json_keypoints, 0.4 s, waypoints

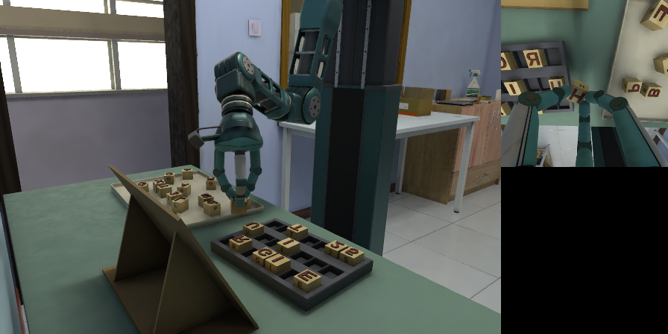R 477 89 83, 0 0 -100, -62 -78 0, 18, tips 0 -32 153, 9 5 153, -9 5 152. Base. Camera 960 600 332, -69 -68 -27, -70 71 1
{"arm": {"points": [477.9, 89.2, 202.9, 489.3, 104.5, 82.9, 465.4, 74.4, 83.0], "thumb": [0.0, -32.4, 152.9], "index": [8.7, 5.0, 153.1], "middle": [-8.7, 5.0, 152.5]}, "base": [0.0, 0.0, 0.000]}

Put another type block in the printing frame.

{"arm": {"points": [495.2, 230.5, 197.6, 497.4, 242.7, 77.6, 491.8, 219.7, 77.5], "thumb": [0.0, -18.3, 148.3], "index": [2.3, 0.9, 149.5], "middle": [-4.2, 2.3, 150.0]}, "base": [0.1, 0.0, 0.000]}
